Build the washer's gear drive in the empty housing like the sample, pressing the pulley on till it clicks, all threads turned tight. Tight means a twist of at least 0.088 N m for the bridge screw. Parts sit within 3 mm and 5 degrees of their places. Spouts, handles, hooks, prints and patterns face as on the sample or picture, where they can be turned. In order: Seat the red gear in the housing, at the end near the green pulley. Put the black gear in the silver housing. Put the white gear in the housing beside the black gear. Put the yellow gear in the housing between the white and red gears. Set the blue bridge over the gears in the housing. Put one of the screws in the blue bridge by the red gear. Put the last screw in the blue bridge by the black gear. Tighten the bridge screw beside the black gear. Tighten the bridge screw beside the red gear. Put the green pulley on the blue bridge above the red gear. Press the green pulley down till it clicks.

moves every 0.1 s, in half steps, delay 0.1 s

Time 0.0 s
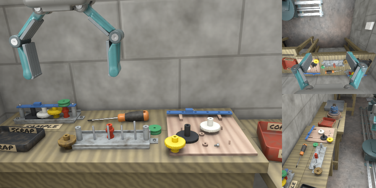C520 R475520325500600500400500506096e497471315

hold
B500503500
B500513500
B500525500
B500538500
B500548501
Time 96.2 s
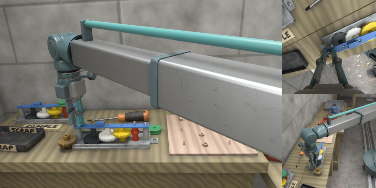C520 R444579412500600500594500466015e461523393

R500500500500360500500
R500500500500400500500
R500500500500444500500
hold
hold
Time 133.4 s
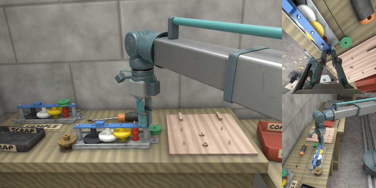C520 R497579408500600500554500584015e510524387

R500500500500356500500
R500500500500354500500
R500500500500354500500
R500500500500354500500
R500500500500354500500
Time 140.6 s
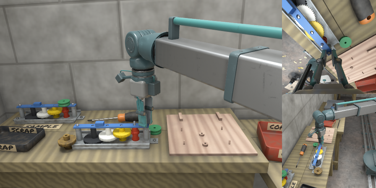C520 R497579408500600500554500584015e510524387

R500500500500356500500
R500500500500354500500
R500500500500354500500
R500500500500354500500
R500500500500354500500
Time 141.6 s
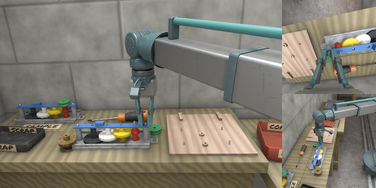C520 R497579408500600500400500509015e510524387

R500500500500354500500
R500500500500352500500
R500500500500352500500
R500500500500354500500
R500500500500354500500
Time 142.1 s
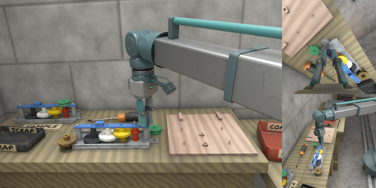C520 R497579408500600500451500413015e510524387

R500500500500354500500
R500500500500354500500
R500500500500354500500
R500500500500354500500
R500500500499354502500
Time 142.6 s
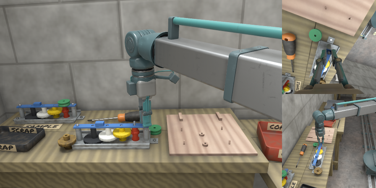C520 R497579408500600500541500409015e510524387

R500500500499354502500
R500500500502352501500
R500498500502352501500
R498498499502360501500
R500500500500400500500
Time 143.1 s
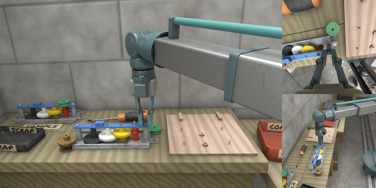C520 R497579408500600500599500490015e511524387

R500500500
R500500500500480500500
R500500500500494500500
hold
hold
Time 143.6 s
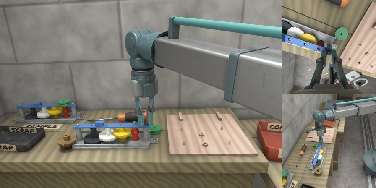C520 R497579408500600500594500533015e511524387

hold
R500500500500504500485
R500500500500514500500
R500500500500552500500
R500500500500594500500
R500500500500626500500
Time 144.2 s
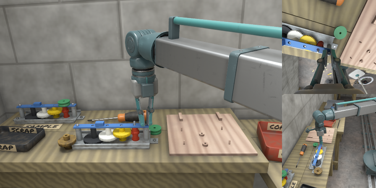C520 R497579408500600500598500518009e511524387

R500500500500640500500
R500500500500644500500
R500500500498646499500
R500500500498646499500
R500500500498646499500
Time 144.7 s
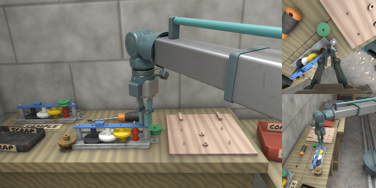C520 R497579408500600500561500421009e510524387

R500500500500646500500
R500500500500646500500
R500500500500646500500
R500500500500646500500
R500500500500646500500
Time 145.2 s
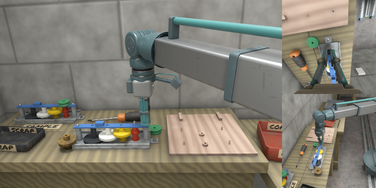C520 R497579408500600500473500404009e510524387

R500500500500648500500
R500500500500648500500
R500500500499646502500
R500500500499646502500
R500500500499646502500
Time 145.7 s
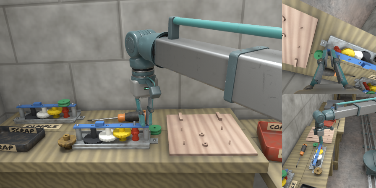C520 R497579408500600500403500475009e510524387

R500502500500646500500
R500502500498646499500
R500502500498646499500
R500502500500648500500
R500502500500648500500
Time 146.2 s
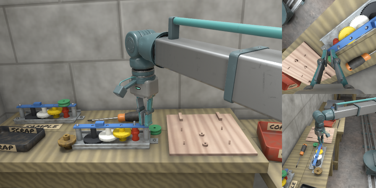C520 R497579408500600500430500571009e510524387

R500502500500646500500
R500502500500646500500
R500502500500646500500
R500502500500646500500
R500502500500638500500
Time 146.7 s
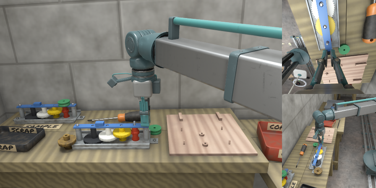C520 R497579408500600500526500597009e510524387

R500502500500600500500
R500502500500556500500
hold
hold
hold
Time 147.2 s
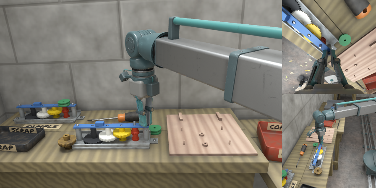C520 R497579408500600500573500569009e510524387

hold
R500502500500496500510
R500502500500486500506
R500502500500448500500
R500502500500406500500
R500500500500374500500
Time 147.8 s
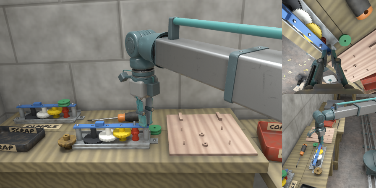C520 R497579408500600500567500575015e510524387

R500500500500360500500
R500500500500354500500
R500500500500354500500
R500500500500354500500
R500500500500354500500
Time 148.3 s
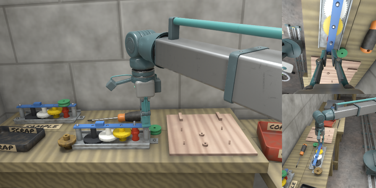C520 R497579408500600500478500597015e510524387

R500500500500354500500
R500500500500352500500
R500500500500352500500
R500500500500354500500
R499500502500354500500
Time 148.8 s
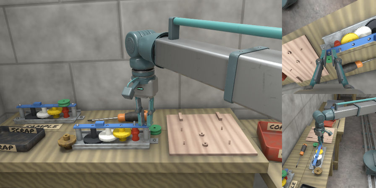C520 R497579408500600500404500529015e510524387

R499500502500354500500
R500500500500354500500
R500500500500354500500
R500500500500354500500
R500500500500354500500
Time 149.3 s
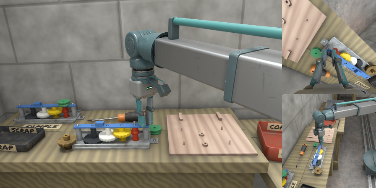C520 R497579408500600500426500433015e510524387

R500500500500354500500
R500500500500352500500
R500500500500352500500
R500500500500354500500
R500500500500354500500
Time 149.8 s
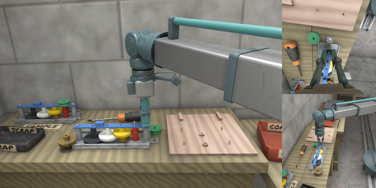C520 R497579408500600500521500402015e510524388

R500500500502354501500
R500500500502354501500
R500500500500354500500
R500500500500354500500
R500500500500360500500
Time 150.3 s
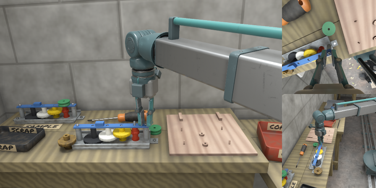C520 R497579408500600500595500469015e511524387

R500500500500400500500
R500500500500444500500
hold
hold
hold
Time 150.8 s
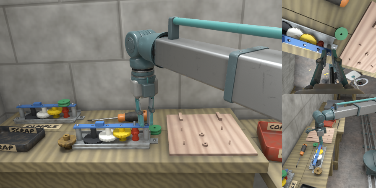C520 R497579409500600500595500533015e510524387

hold
R500500500500504500485
R501500498500514500500
R501500498500552500500
R501500498500596500500
R500500500500630500500
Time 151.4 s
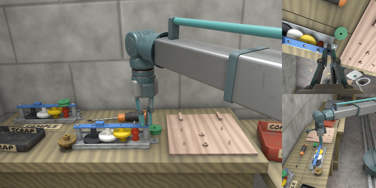C520 R497579408500600500597500525009e510524387

R500500500500644500500
R498500499500648500500
R498500499500650500500
R498500499500650500500
R500500500500652500500
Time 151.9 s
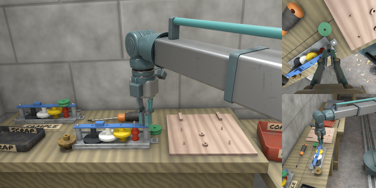C520 R497579408500600500574500433008e510524387

R500500500499652502500
R500500500499650502500
R500500500499650502500
R498500499498650499500
R498500499498650499500
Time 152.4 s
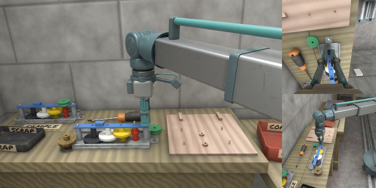C520 R497579408500600500467500406008e511524387

R498500499500650500500
R500500500500652500500
R500500500500652500500
R500500500499652502500
R500500500500652500500
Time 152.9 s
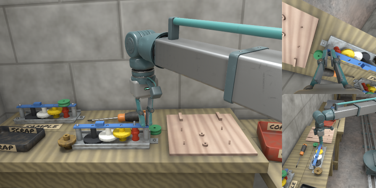C520 R497579408500600500404500473009e510524387

R500500500500652500500
R500500500500644500500
R500500500500604500500
R500500500500558500500
hold
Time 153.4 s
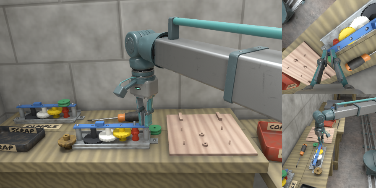C520 R497579408500600500426500567009e510524387

hold
hold
hold
R500500500500528500500
R500500500500552500500
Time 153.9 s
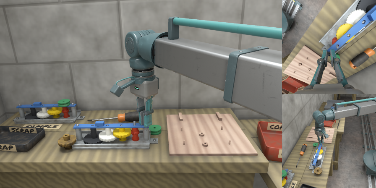C520 R497579408500600500433500574009e510524387

R500500500500564500500
R500500500500558500500
R500500500500546500500
R500500500500536500500
R500500500500526500500
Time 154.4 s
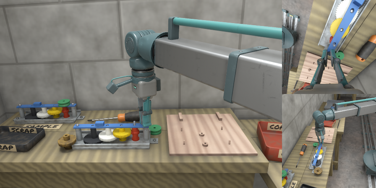C520 R497579408500600500463500593009e510524387

R500500500500518500500
hold
R500500500500506500500
hold
hold
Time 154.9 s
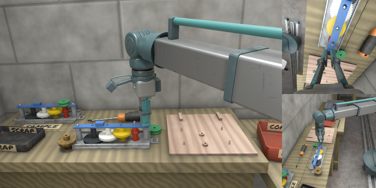C520 R497579408500600500475500597008e510524387

hold
R500500500500500500510
R500500500500500500508
hold
hold
hold
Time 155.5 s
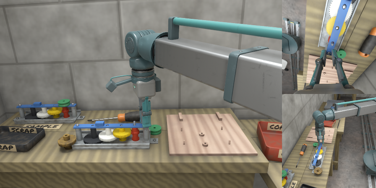C520 R497579408500600500476500597019e510524387

hold
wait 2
R502476501500500500540
R505454508500496500540
R520450539500470500540
R535472571500444500534
